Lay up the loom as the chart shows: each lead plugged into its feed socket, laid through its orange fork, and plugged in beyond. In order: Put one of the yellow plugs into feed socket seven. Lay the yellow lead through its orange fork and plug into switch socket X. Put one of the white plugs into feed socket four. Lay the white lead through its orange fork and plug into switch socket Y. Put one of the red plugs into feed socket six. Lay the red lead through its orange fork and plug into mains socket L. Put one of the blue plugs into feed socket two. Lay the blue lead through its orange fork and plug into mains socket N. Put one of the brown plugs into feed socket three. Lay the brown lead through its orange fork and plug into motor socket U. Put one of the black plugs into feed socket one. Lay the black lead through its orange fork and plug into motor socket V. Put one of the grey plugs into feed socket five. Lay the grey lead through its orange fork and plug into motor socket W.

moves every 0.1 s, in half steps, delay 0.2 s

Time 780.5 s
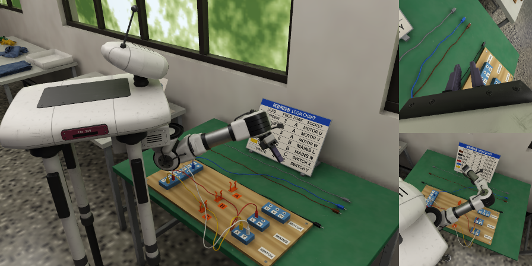C529 R590726587548571449496443418021e550647535

R571518469519528480500
R571516469519528480500
R571516471521528481500
R571516471522528479500
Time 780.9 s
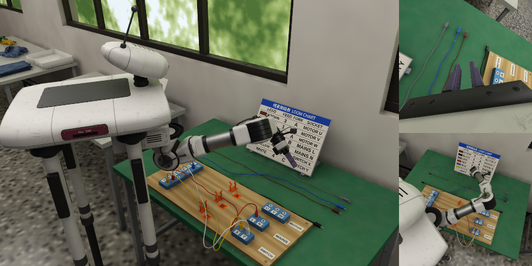C529 R605729581549571449471458414021e551652531

R571518471520528478500
R571518469517526479500
R571518471519526480500
R569518470519526480500
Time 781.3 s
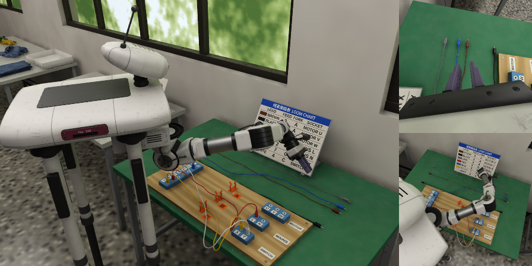C529 R620733575549571449448476418021e553658529

R562526472516522483500
R556534474512518486500
R548542474511514489500
R539548475508508492500
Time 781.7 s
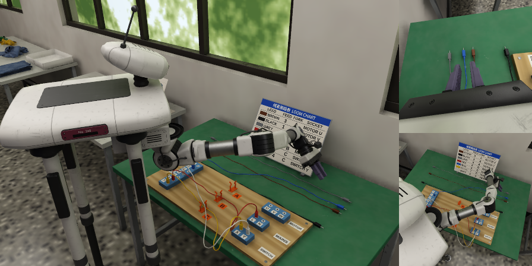C529 R634738568549571449433493426021e554665529

R531554478504504495500
R523550481
R514538486
R508520492
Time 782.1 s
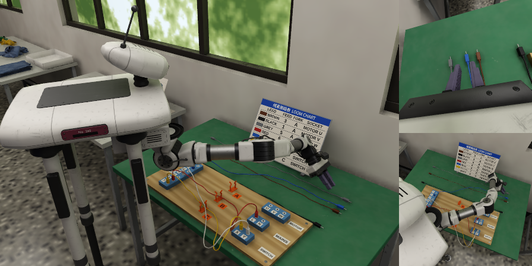C529 R642750563549571449428500431021e556675531

hold
hold
R500500500
hold
R503504497
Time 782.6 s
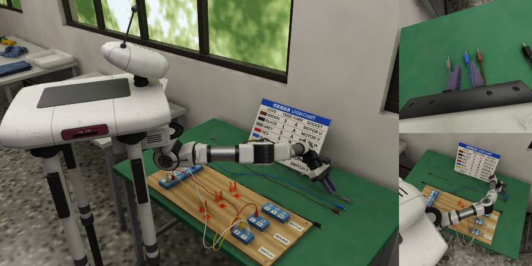C529 R643752562549571449428500430021e556677531

R508508492
R513518484
R521528476501502498500
R525536471
R527536472
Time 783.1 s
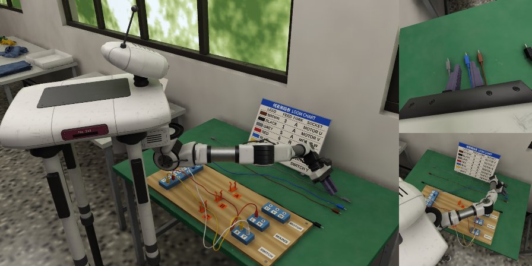C529 R645754560549571449428500430021e556678531

R520536478
R514532486500500500500
R508526492
R504516495
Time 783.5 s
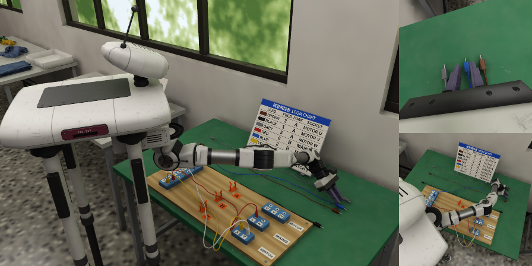C529 R649761555549571449427500431021e556684532

R501510498
R500504500
hold
R500500500500500500479
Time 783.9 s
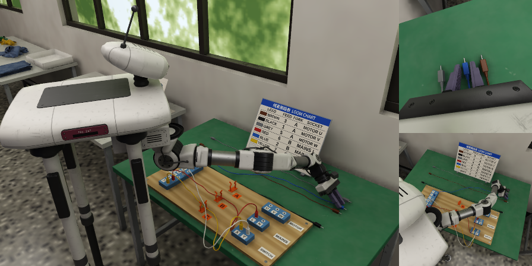C529 R650766554549571449427500431021e556687534

hold
R500500500
hold
hold
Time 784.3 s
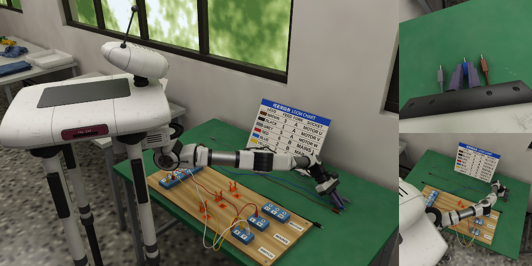C529 R650766554549571449427500431012e556687534

hold
R497486501
R496466505
R489436511
R484412517500498500500
R482394518500496500500
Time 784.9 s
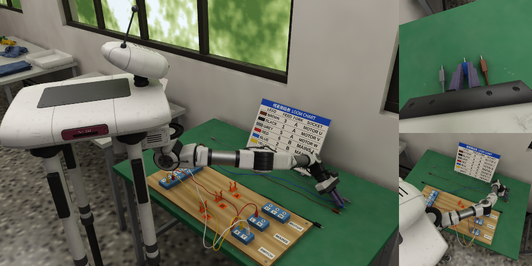C529 R650763554549570449427500431012e556685533

R481386514
R485384511499498502500
R489382506499496502500
R490382502
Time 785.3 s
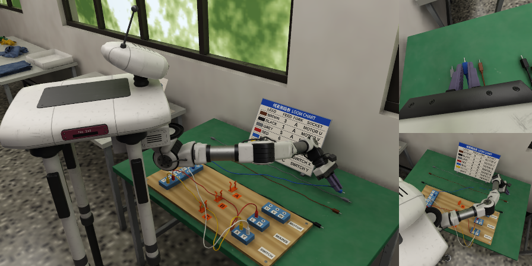C529 R647742558550570450429501430012e555672527

R489382500500498500500
R489382500500496500500
R491382501500496500500
R491382501500496500500e482454490
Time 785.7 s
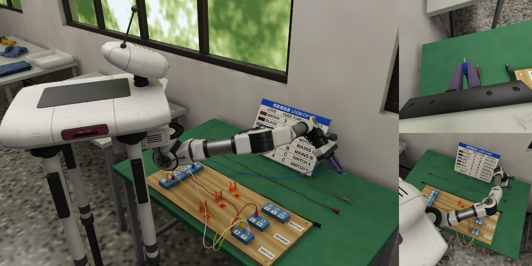C529 R644718558551571451431500428012e552658524

R491382501e489474491
R492384499500498500500e489480491
R490386498500496500500e488472497
R488392493e489476495
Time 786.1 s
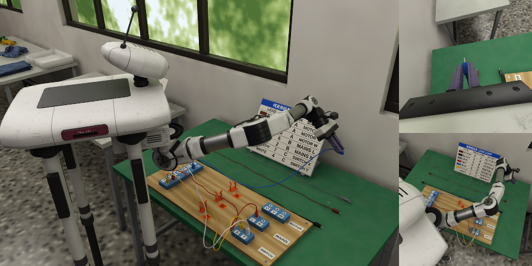C529 R642693559552571453433500426012e548648521

R483398484498498499500e485474489
R477416471498496499500
R473428461e479478463
R466444447500496500500e479492446
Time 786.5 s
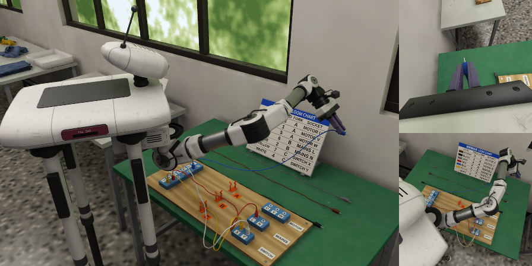C529 R639668556554571454435500424012e544641518

R460458436
R452474422499498502500
R445484414499498502500
R438494409500496500500
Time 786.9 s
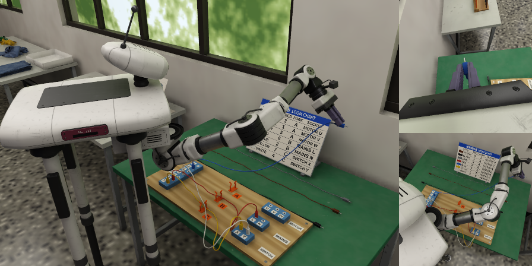C529 R633658546555571455437501423012e540639509

R435500406500496500500
R431502406
R428502407501498503500
R424504412501496503500
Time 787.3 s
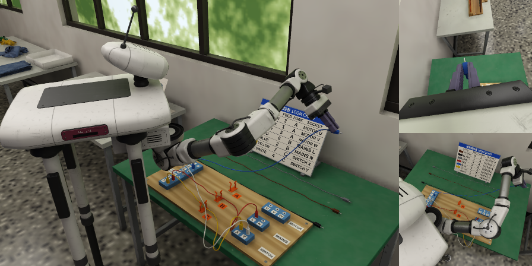C529 R620655528557570457439501421012e527638489

R421506415e416524422
R417508418499498502500
R414510421499498502500
R412512424500496500500
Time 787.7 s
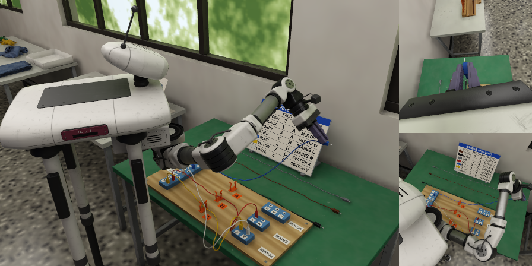C529 R604655509557571458441501420012e510641472

R412514426e391526450
R413516433501498503500e391526459
R419516440501498503500
R428516450
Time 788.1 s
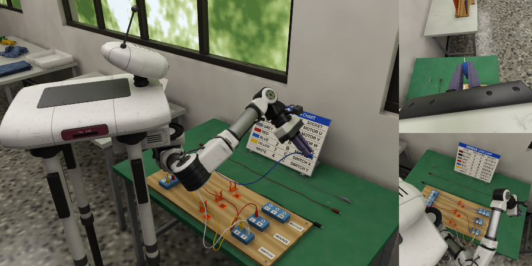C529 R586657493559570459443501418012e489647459

R438514457500498500500
R449512466
R461510473
R475506483
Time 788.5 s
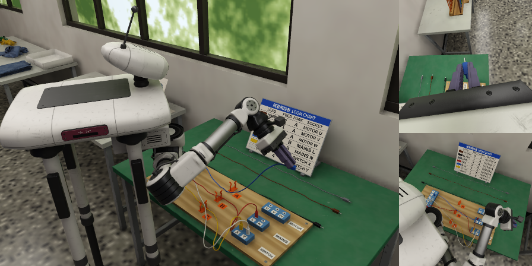C529 R571660483559570460444500417012e471654454

R485504489499498502500
hold
hold
hold
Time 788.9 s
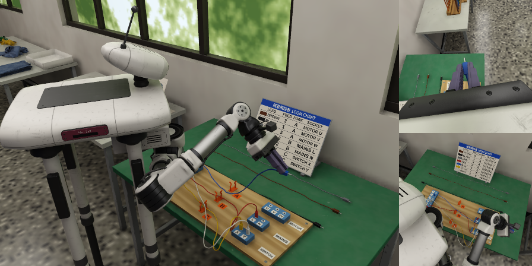C529 R564662478559571461445500417012e463658453

hold
hold
R502504501
R504508502
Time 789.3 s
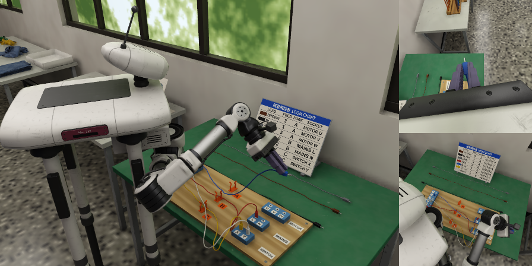C529 R564662478559571461445500417012e463658453

R507512503
R507514505
R507516505
R507514505
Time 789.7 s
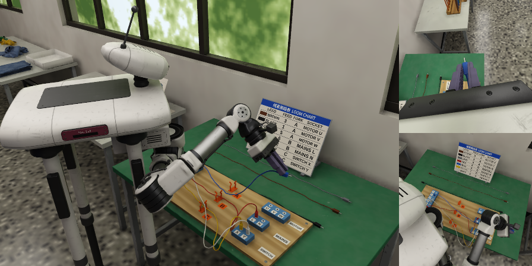C529 R565663478559571461445500417012e464658453

R509514504
R509518504
R506528502
R503542503
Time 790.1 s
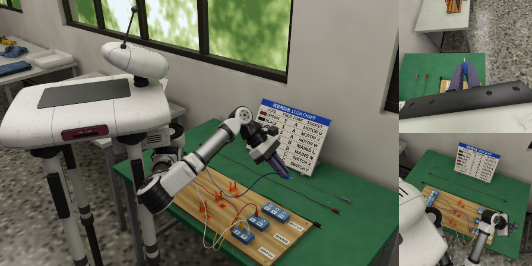C529 R567666479559571461445500417012e465659452

R502558501
R500570500502500501500
R498572499504500506500
R497568503508500512500
